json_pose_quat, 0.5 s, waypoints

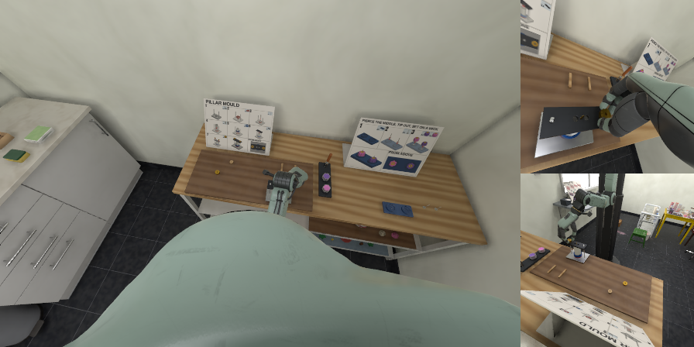R 498 -245 149, 1 0 -100, 61 -79 0, 18, tips 20 38 149, 32 75 150, 8 76 150, -13 51 68. Camera 98 -13 979, 51 -10 -86, -19 -98 0
{"arm": {"position": [0.498, -0.245, 0.149], "rotation": [0.001, -0.947, -0.322, -0.005], "gripper": 0.018, "thumb": [0.020, 0.038, 0.149], "index": [0.032, 0.075, 0.150], "middle": [0.008, 0.076, 0.150], "ring": [-0.013, 0.051, 0.068]}}

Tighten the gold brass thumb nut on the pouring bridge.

{"arm": {"position": [0.496, -0.244, 0.149], "rotation": [0.002, -0.991, -0.136, -0.002], "gripper": 0.004, "thumb": [0.021, 0.053, 0.144], "index": [0.030, 0.066, 0.148], "middle": [0.008, 0.068, 0.147]}}
